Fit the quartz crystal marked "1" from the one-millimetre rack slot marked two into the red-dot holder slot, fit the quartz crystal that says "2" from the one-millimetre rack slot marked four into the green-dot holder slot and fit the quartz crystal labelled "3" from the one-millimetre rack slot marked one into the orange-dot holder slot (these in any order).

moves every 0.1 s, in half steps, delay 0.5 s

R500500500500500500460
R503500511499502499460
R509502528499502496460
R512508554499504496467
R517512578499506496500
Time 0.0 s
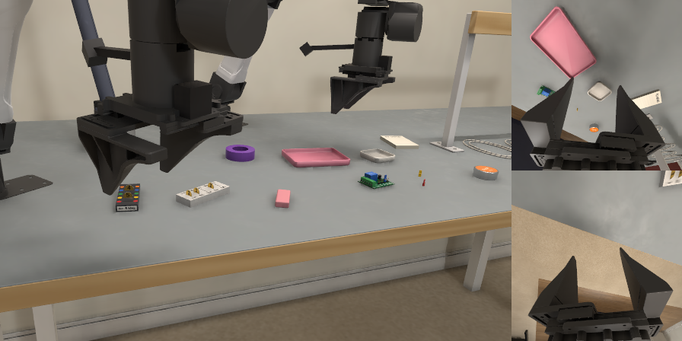C520 R469546361498600502554499584075 L548548486498600500554501584075

R521518599500508494500
R521524610499510496500
R522526618499510496500
R520528623496510496500
R517532617496510499500
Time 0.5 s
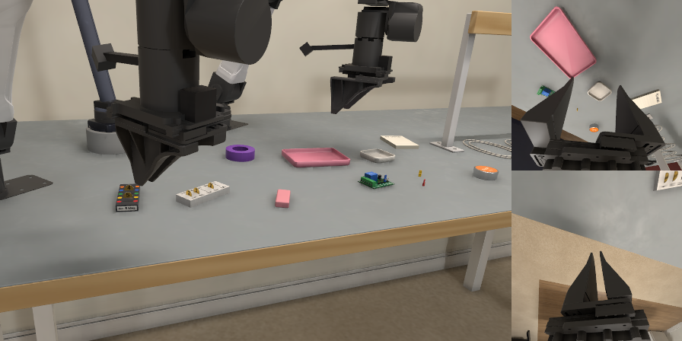C520 R471548367498600502555499584012 L548548486498600500554501584075

R513536607496510501500
R510532588497508503500
R507526565497506503500
R503520540
R500518520
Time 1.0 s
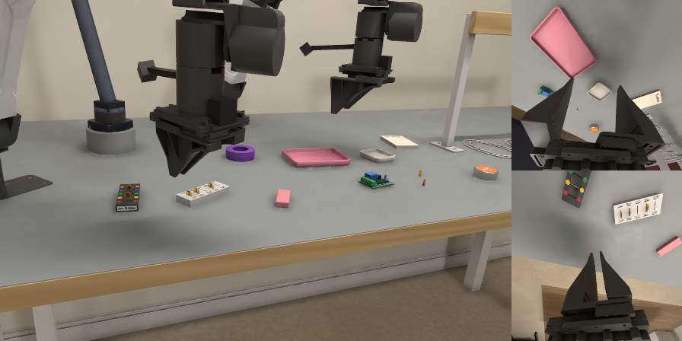C520 R477556396500600500561500579012 L548548486498600500554501584075

hold
hold
hold
R499516501499498501500
R499522504499492501500
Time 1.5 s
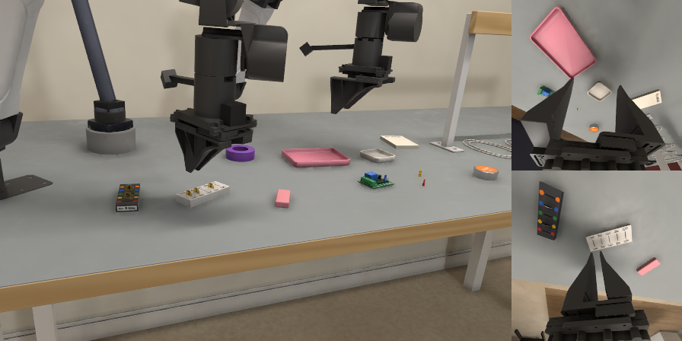C520 R479559410501600500564500577012 L548548486498600500554501584075

R500532506499490504500
R503538506499490504500
R503542506497492503500
R501540504
R499534501
R497528500
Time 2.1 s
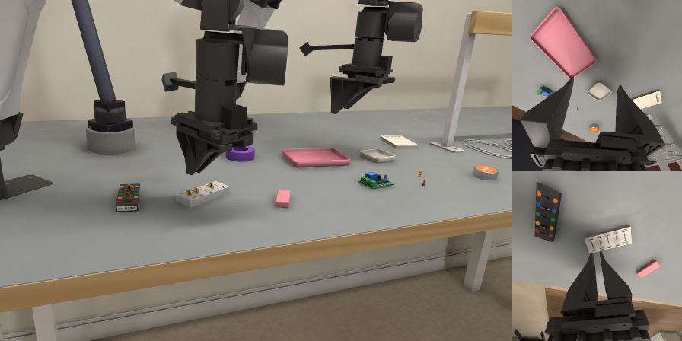C520 R480561411501600500563500578012 L548548486498600500554501584075

hold
hold
hold
R499506499499498501497
R501502499500500500500
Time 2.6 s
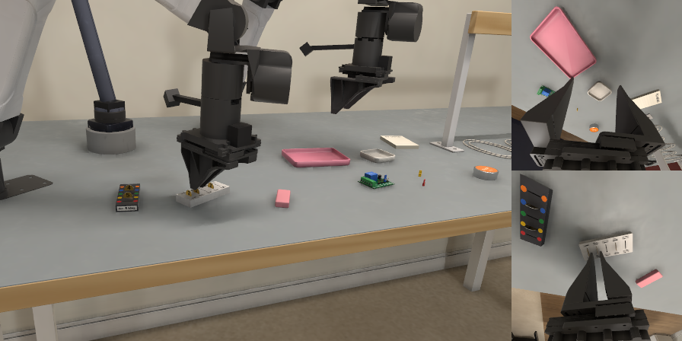C520 R481567412500600499560500580012 L548548486498600500554501584075

R500500500500500500497
R501502501
hold
hold
hold
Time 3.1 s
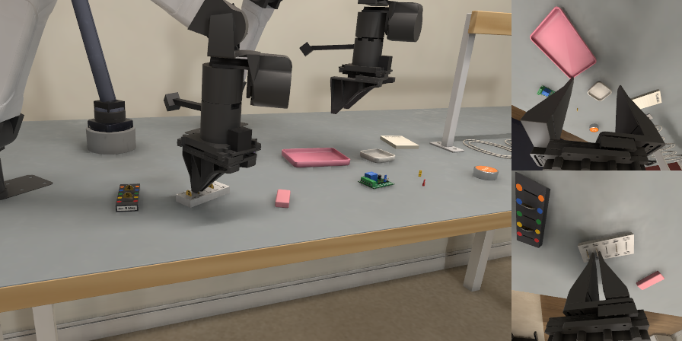C520 R481568412500600499560500580008 L548548486498600500554501584075

hold
hold
hold
hold
hold
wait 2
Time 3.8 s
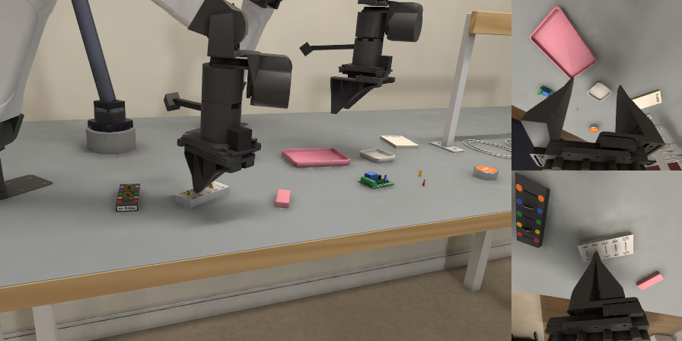C520 R481568412500600500560500580000 L548548486498600500554501584075

hold
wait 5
R501496499499498501500
R504490499
R506472497499498499500
R504458496499494496500
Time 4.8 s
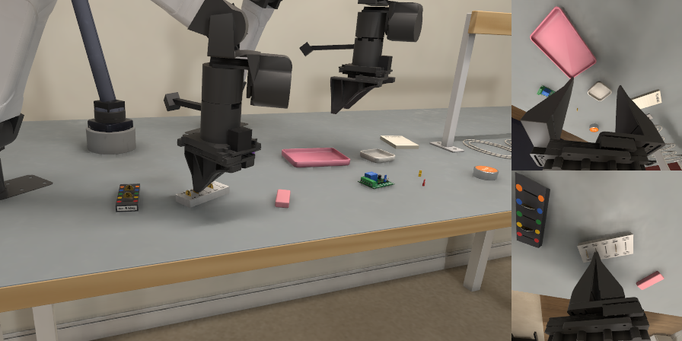C520 R481568412500600500560500580000 L548548486498600500554501584075

R484460490497480497500
R464464482496462496500
R450474474494442492500
R437488467491424489500
R430498457490416490500
R427504454490414493500
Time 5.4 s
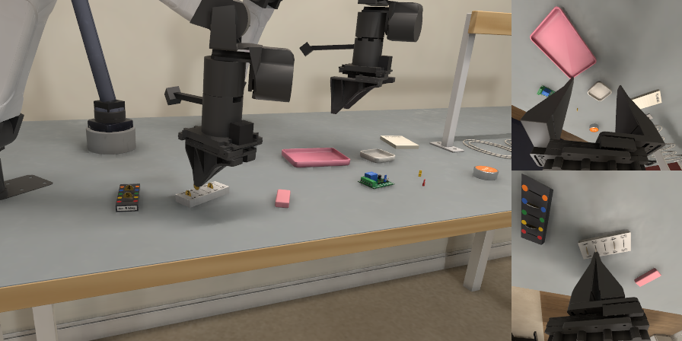C520 R481564412499600499558501581000 L548548486498600500554501584075

R434508461491424494500
R446510467493440493500
R466508475494460494500
R483504483497480497500
R496502490499492499500
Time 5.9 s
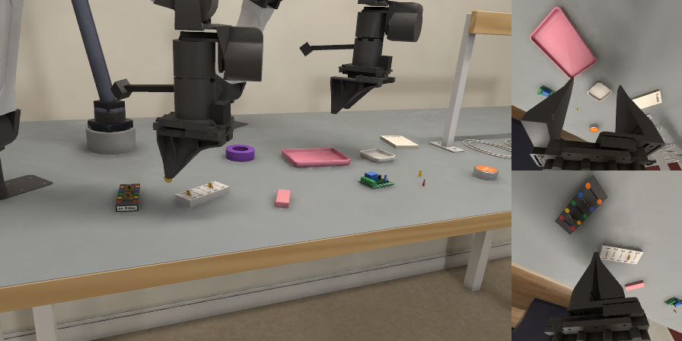C520 R470561406506600496517503599000 L548548486498600500554501584075

hold
hold
hold
hold
R497498503499500496500
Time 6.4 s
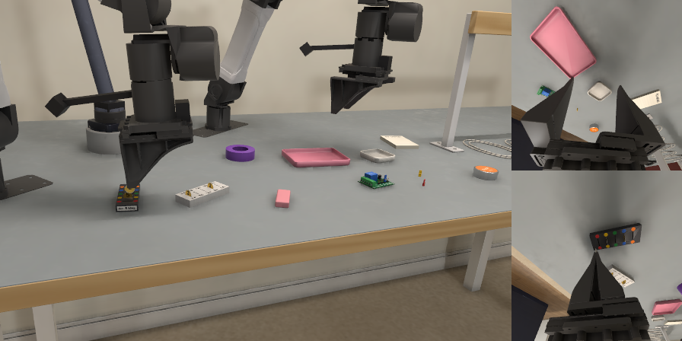C520 R459563400511599495474507596000 L548548486498600500554501584075

R497498509500500494500
R496500507500502494500
R497506509
R496514507
R493520504500500500500
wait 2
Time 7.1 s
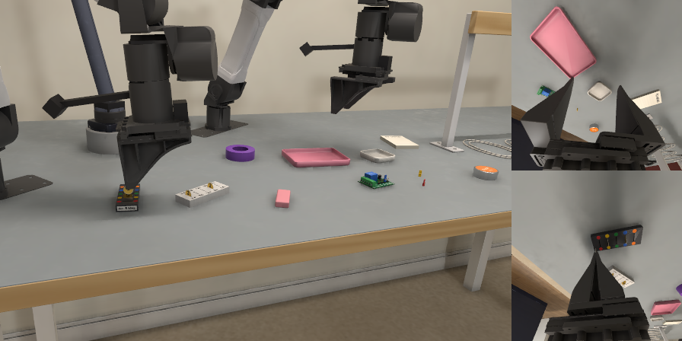C520 R458563400512599495473508596000 L548548486498600500554501584075

R499504501
hold
hold
R499504501499504501500
R497506503500506503500
